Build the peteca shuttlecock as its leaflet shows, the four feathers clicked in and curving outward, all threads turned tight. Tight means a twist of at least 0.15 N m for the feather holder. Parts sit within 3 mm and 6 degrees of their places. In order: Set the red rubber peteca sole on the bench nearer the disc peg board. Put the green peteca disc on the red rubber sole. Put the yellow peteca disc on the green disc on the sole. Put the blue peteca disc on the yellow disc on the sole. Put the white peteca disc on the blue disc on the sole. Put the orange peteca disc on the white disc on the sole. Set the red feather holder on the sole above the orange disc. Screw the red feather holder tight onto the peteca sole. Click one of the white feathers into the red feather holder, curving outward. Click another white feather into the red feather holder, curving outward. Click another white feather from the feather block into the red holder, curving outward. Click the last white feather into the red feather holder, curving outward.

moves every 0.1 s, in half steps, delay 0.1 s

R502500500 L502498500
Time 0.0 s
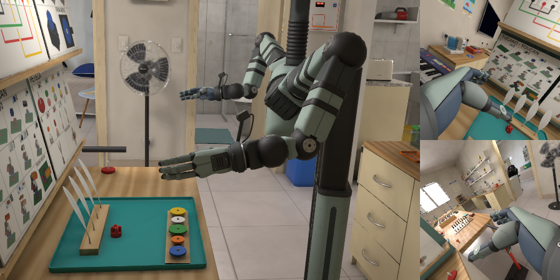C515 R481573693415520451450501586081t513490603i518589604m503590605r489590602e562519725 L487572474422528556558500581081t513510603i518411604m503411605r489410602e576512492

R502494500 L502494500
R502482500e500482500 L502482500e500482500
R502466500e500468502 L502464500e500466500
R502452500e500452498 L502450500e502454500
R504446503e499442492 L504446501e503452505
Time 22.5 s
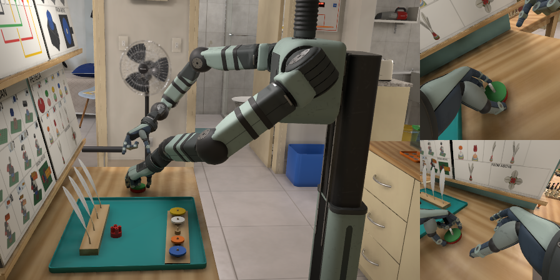C515 R440613621514571431402500480052t513495605i513584605m505537562r492534555e497532647 L446635590493590543599500515035t513493605i513429606m506463559r492465551e507574511

L501494496t500501500i500499500r500501503
L502476488
L506456479t500502500i500498500r500500501
L518448462500498500500t500502500i500498500
L534452444500494500500
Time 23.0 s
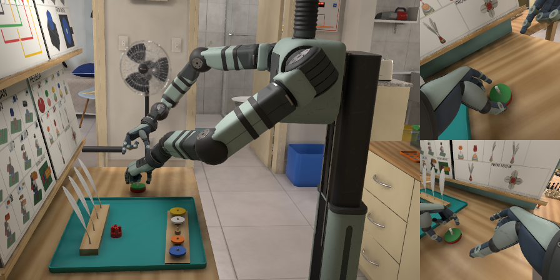C515 R440613621514571431402500480052t513495605i513584605m505537562r492534555e497532647 L448628586493590543599500516037t512494605i513427606m505463562r492466555e507573504

L551470427500492500500e527512422
L561486416500490500500t500499500e538514416
L568494410501488498500t501500500e543508414
L568494410501486498500t500501500e545498414
L567496412500486500500t500501500e546490417
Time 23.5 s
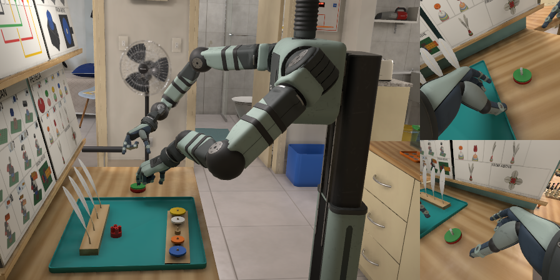C515 R440613621514571431402500480052t513495605i513584605m505537562r492534555e497532648 L463623565489590543597500526038t513495605i513426606m505463562r492466555e516574482

L567496412500488500500t499500500e543480418
L566496414500488500500t500496500i500504500e538468420
L565496417500488500500t500499500i500501500e534458427
L557498427500490500500t500497500i500503500
L549498437500492500500t500501500i500498500
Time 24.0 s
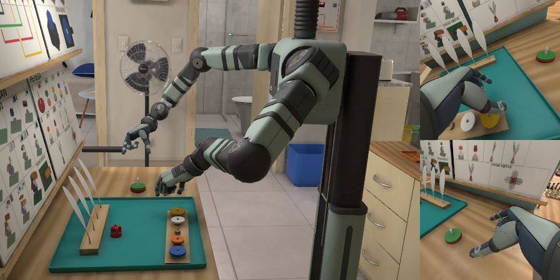C515 R440613621514571431402500480052t513495605i513584605m505537562r492534555e497532648 L477622545485590541594500535035t513493605i513428606m505463562r492466555e525568465

L540498451500492500500
L532500461500494500500i500498500
L523500472500496500500
L517500483
L511500493
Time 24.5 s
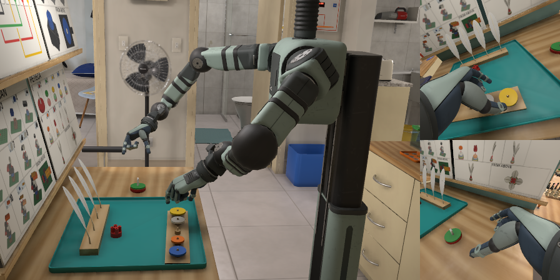C515 R440613621514571431402500480052t513495605i513584605m505537562r492534555e497533648 L485622533483590540592500540037t513494605i513427606m505463562r492466555e526557456

hold
hold
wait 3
L506500502
hold
hold
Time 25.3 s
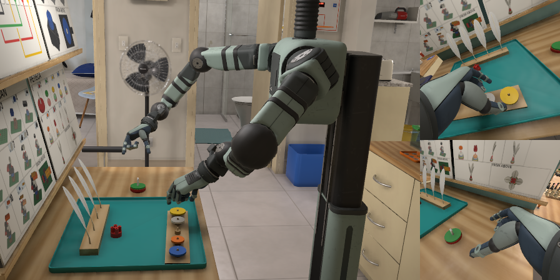C515 R440613621514571431402500480052t513495605i513584605m505537562r492534555e497533648 L486622534483590540592500540037t513494605i513427606m505463562r492466555e526557457

hold
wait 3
L500514511
L496530522i500501500
L495538526t500497500i500502500
L495538524t500492500i500507500m500500498r500500498
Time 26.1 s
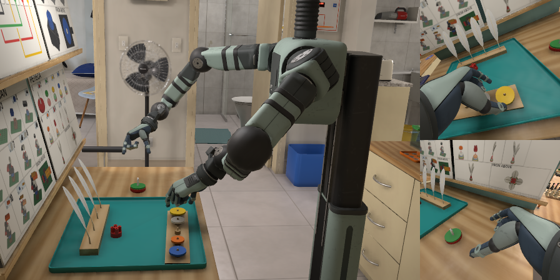C515 R440613621514571431402500480052t513495605i513584605m505537562r492534555e497533648 L485626536483590540592500540036t512494605i513427606m505463562r492466555e524559459

L498534516t500498500i500501500m500500501r500500501
L499528508t500499500i500501500m500500501r500500501
L501516503t500502500
hold
hold
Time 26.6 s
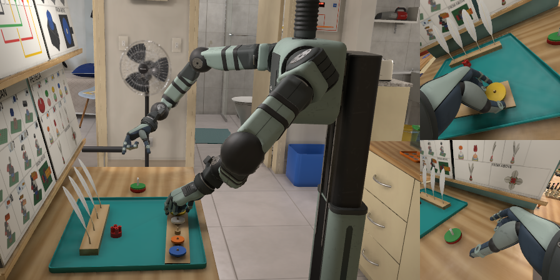C515 R440613621514571431402500480052t513495605i513584605m505537562r492534555e497532648 L483633539483590540592500540031t513491605i513430606m505463562r492466556e521564465

Lt500499500i500501500
Lt500496500i500504500
Li500504500
Lt500495500i500505500
Lt500496500i500505500
Lt500499500i500502500
Lt500495499i500506499m500500499r500500499
Lt501490498i501510498m500500497r500500497
Lt501488498i501511498
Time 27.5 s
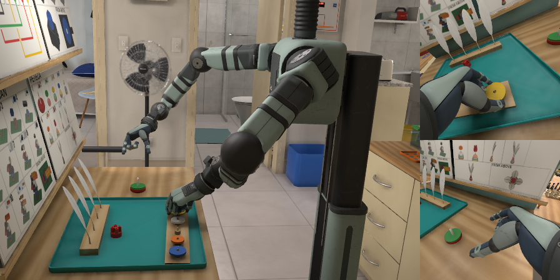C515 R440613621514571431402500480052t513495605i513584605m505537562r492534555e497533648 L483633539483590540592500540026t513488605i512435606m505463562r492466555e521564465

Lm500500497r500500498
Lt500487498i501512498m500500497r500500498
Lr500500498
Lm500500497r500500498
L504496500
L504480501t501488498m500500498r500500498e509500493
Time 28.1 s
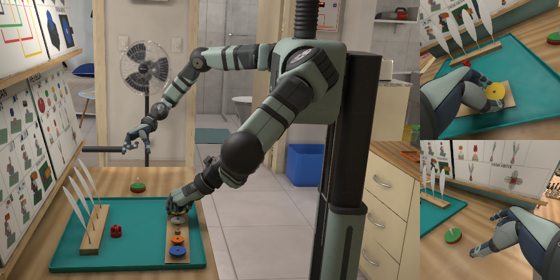C515 R440613621514571431402500480052t513495605i513584605m505537562r492534555e497533648 L483633539483590540592500540024t512486604i512436605m506463556r492466551e521564465

L500464504m500500498
L487460523500502500500
L471464543500506500500m500499498r500499498
L458472561500508500500
L448480570499510502500e509568555
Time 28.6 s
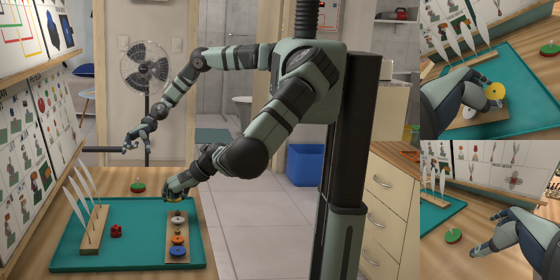C515 R440613621514571431402500480052t513495605i513584605m505537562r492534555e497533648 L479625546484590541593500538025t512486604i512436605m506462553r492465548e523565464

L442490576499512502500e496562573
L440498580500512500500r500499499e480546582
L437498583500512500500e466528586
L437500583500514500500e462516586
L440498582500514500500e460504583
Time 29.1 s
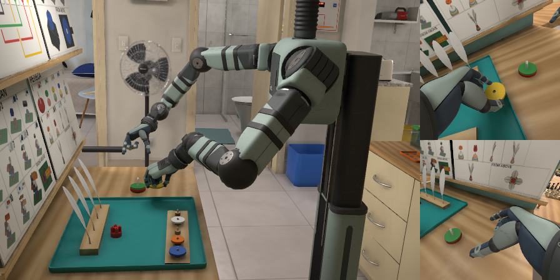C515 R440613621514571431402500480052t513495605i513584605m505537562r492534555e497533648 L463624567488590542596500528025t512486604i512436605m506462553r492464547e521579482

L444498577500512500500e460494579
L451498567501510503500e465490572
L458500557501508503500
L466502545500506500500
L475502533500506500500
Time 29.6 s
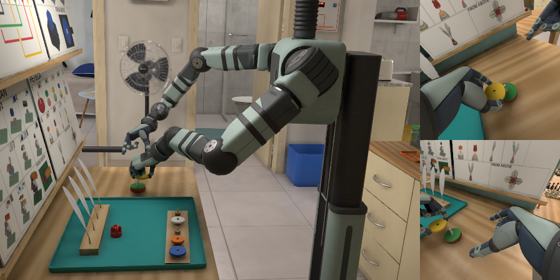C515 R440613621514571431402500480052t513495605i513584605m505537562r492534555e497532647 L449624586492590543598500518025t512486604i512436605m506462553r492464547e512578502

L485504522
L491506512
hold
hold
hold
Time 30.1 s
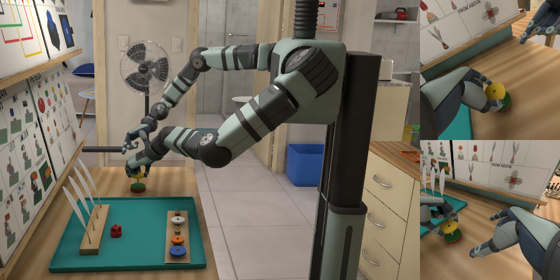C515 R440613621514571431402500480052t513495605i513584605m505537562r492534555e497532647 L446626590493590543599500516025t512486604i512436605m506462553r492464547e509576509

hold
hold
L501498496
L500498496
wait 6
L506500502
L507504505
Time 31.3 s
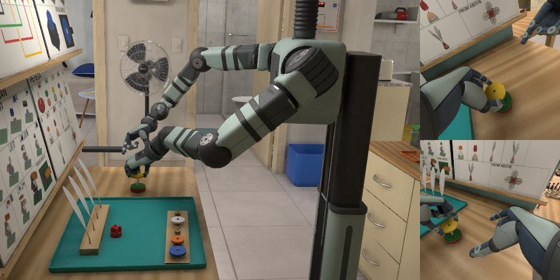C515 R440613621514571431402500480052t513495605i513584605m505537562r492534555e497532647 L446626590493590543599500516025t512486604i512436605m506462553r492464547e509576509

L506508502
L504508500
L504508500
L503508499
hold
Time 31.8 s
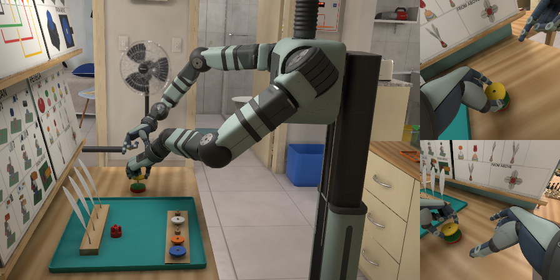C515 R440613621514571431402500480052t513495605i513584605m505537562r492534555e497532647 L446628591493590543599500516025t512486604i512436605m506462553r492464547e509576510

hold
hold
L503510499
L503520499
L503524499
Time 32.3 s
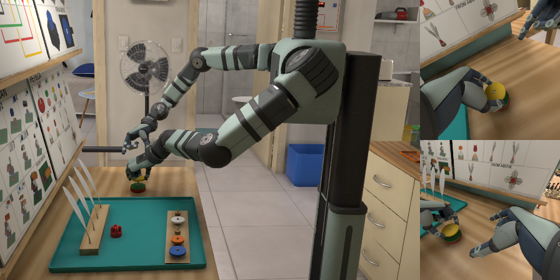C515 R440613621514571431402500480052t513495605i513584605m505537562r492534555e497532647 L446630591493590543599500516025t512486604i512436605m506462553r492464547e509576510

L501522498t500491499i501509499
Lt500497500i500503500
L501504496t500501500i500499500
hold
Lt500501500
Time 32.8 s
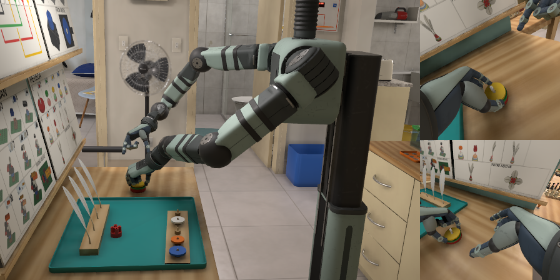C515 R440613621514571431402500480052t513495605i513584605m505537562r492534555e497532647 L446634591493590543599500516026t512487604i512435605m506462553r492464547e509576511

Lt500501500i500499500
Lt500503500i500497500
Lt499503500i500496500
L503498499t499503500i500498500
Lt500501500i500499500m500500501r500500501
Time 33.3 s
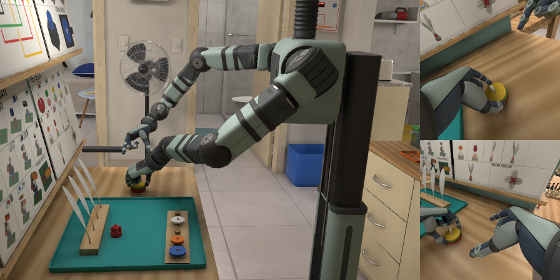C515 R440613621514571431402500480052t513495605i513584605m505537562r492534555e497532647 L446634591493590543599500516031t512490604i512432605m506462553r492464547e509576511

Lm500501504r500501504
Lt500499500m500502506r500502506
Lt500499500m500501506r500502506
Lm500500505r500501504
Lr500500503
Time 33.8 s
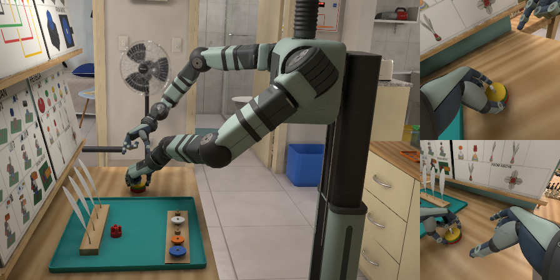C515 R440613621514571431402500480052t513495605i513584605m505537562r492534555e497532647 L446634591493590543599500516031t512491604i512431605m506464559r492466553e509576511

L501494496t500501500i500498500m500500502
L504474489e502502490
L507454477e503502474
L517450455500496500500t500502500i500498500e509504454
L525456433500490500500e517508436
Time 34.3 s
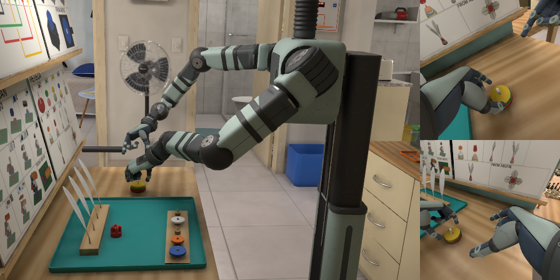C515 R440613621514571431402500480052t513495605i513584605m505537562r492534555e497532647 L447628588493590543599500517033t512491604i512429605m506464562r492466555e510577508

L537474413500486500500e529512423
L543488401500484500500e538510414
L547498396500484500500i501500500e544504412
L547498396500482500500e547498413
L547500396500482500500e549490416
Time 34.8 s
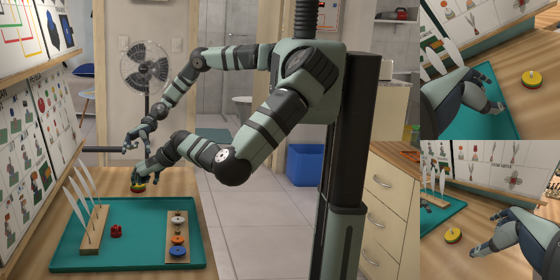C515 R440613621514571431402500480052t513495605i513584605m505537562r492534555e497532648 L457623564487590542596500530035t512493604i513428605m506464562r492466555e518579487

L545498395500482500500e550482416
L545500395500482500500e550474418
L547500396500482500500e551466421
L547500396500484500500e551458425
L547498398500484500500e552450430
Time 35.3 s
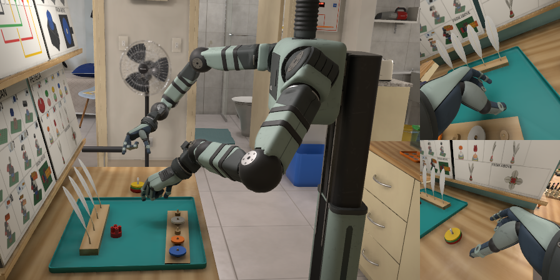C515 R440613621514571431402500480052t513495605i513584605m505537562r492534555e497533648 L469622533480590539589500546035t512493604i513428605m506464562r492466555e534570460

L547500398500482500500e552444436
L547500398500482500500e554440441
L547500398500482500500e556440448
L547500398500482500500t501499500i500501500e555438456
L546500400500482500500e553436462
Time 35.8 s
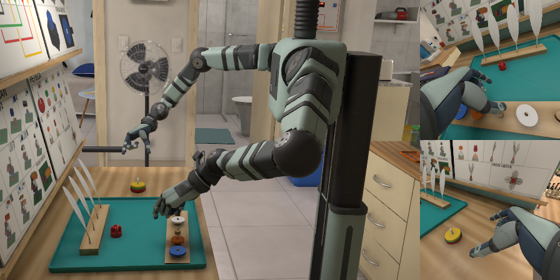C515 R440613621514571431402500480052t513495605i513584605m505537562r492534555e497533648 L479622509474590535581500559035t512493604i513428605m506464562r492466555e545557447

L544500403500484500500
L541500413500486500500
L537498424500486500500
L529498440500488500500
L524500453500492500500
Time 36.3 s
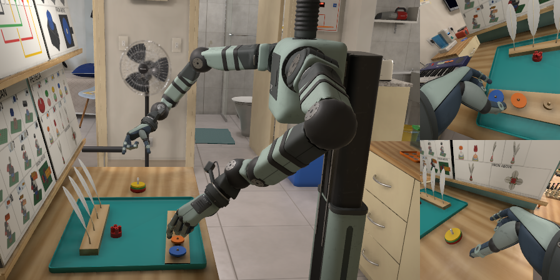C515 R440613621514571431402500480052t513495605i513584605m505537562r492534555e497533648 L490622485470590532572500569034t513492604i513429605m506464562r492466555e557541440

L516500468500494500500
L511500481
L505498491
hold
hold
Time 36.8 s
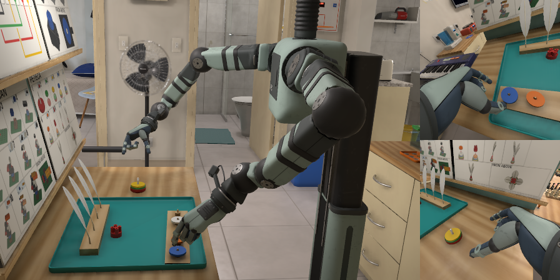C515 R440613621514571431402500480052t513495605i513584605m505537562r492534555e497533648 L492622478469590531570500572034t513492604i513429605m506464562r492466555e560535439

hold
hold
hold
L502500505
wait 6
L495514509
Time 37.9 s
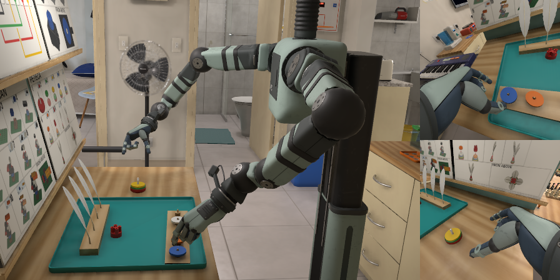C515 R440613621514571431402500480052t513495605i513584605m505537562r492534555e497533648 L492622479469590531570500572034t513492604i513429605m506464562r492466555e560536439

L486528516
L480536518t500499500i500501500
L483538517t500498500i500502500
L491536514
L495528509t500494500i500506500m500500499r500500499
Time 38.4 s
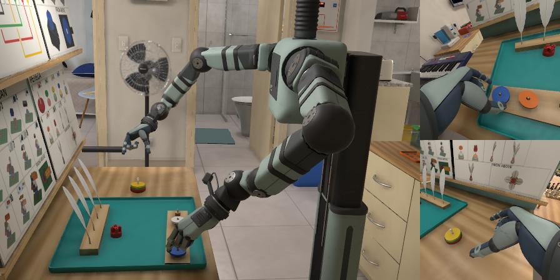C515 R440613621514571431402500480052t513495605i513584605m505537562r492534555e497533648 L488629482469590531570500572033t513492604i513430605m506464562r492466555e556544440

L499516504t500498500i500502500m500500501r500500501
Lt500496500i500504500m499500500r499500500
Lt500501500i500499500m500500501r500500501
Lt500499500i500501500
Lt500496500i500504500
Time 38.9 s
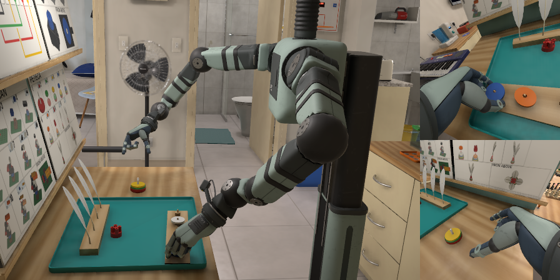C515 R440613621514571431402500480052t513495605i513584605m505537562r492534555e497533648 L487633483469590531570500572026t513488604i513434605m505464562r491466555e555548442

hold
Lt500495500i500505500
Lt500498500i500502500
Lt500494499i501507499m500500498r500500498
Lt500489498i501511498m500500497
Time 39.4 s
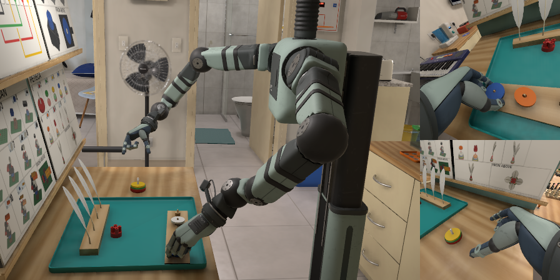C515 R440613621514571431402500480052t513495605i513584605m505537562r492534555e497533648 L487633483469590531570500572023t513486605i513437606m506464563r492466556e555548442

Lt500489498i501511498r500500497
Lt500488498i501512498m500500497
Lm500500497r500500498
Lr500500498
Lt501488498m500500497r500500498
hold
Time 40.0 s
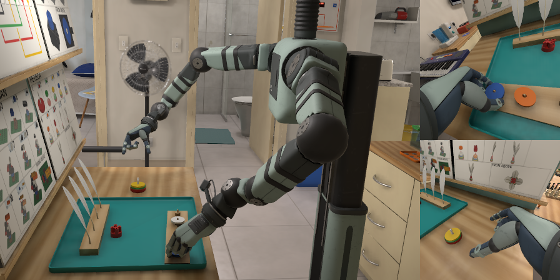C515 R440613621514571431402500480052t513495605i513584605m505537562r492534555e497533648 L487633483469590531570500572022t513485604i513438606m506463557r492466551e555548442

L504496501m500500497r500500498
L503478503
L499462508
L489460530499504502500m500499499r500499498
L478468558499510502500e486520508
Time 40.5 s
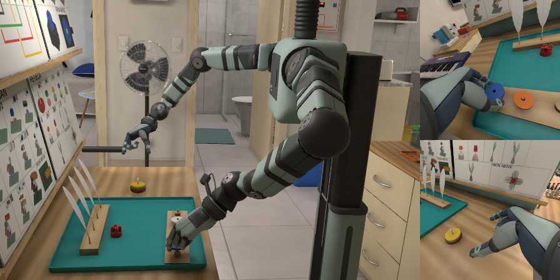C515 R440613621514571431402500480052t513495605i513584605m505537562r492534555e497533648 L487628484469590531570500572022t513485604i513438606m506463554r492466549e555545441

L470474581500512500500e475540516
L468478591500514500500
L464482596500516500500m500500499r500499499
L464488597500518500500
L463494599500518500500e449560545
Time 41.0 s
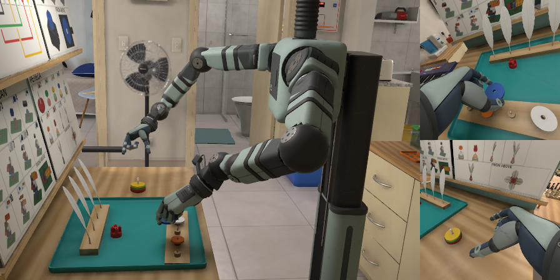C515 R440613621514571431402500480052t513495605i513584605m505537562r492534555e497533648 L478623507473590534578500562022t513485604i513438606m506462553r492464547e548554445

L462498603500518500500e447564555
L463500604500520500500e449562562
L462498603499520502500e448556566
L462500603499520502500e449550573
L462500603500518500500
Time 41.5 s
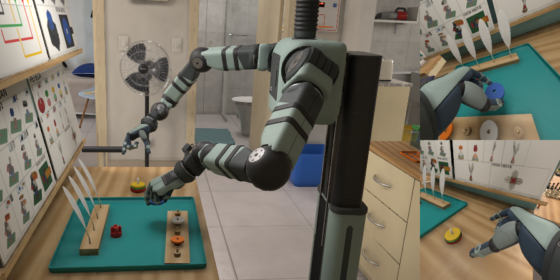C515 R440613621514571431402500480052t513495605i513584605m505537562r492534555e497532647 L467623537479590539589501546022t513485604i513438606m506463552r492464547e531572463

L462500603500518500500
L460500602500520500500
L462500603500520500500e452520583
L462498601500520500500e455514586
L463498599500518500500e455504586
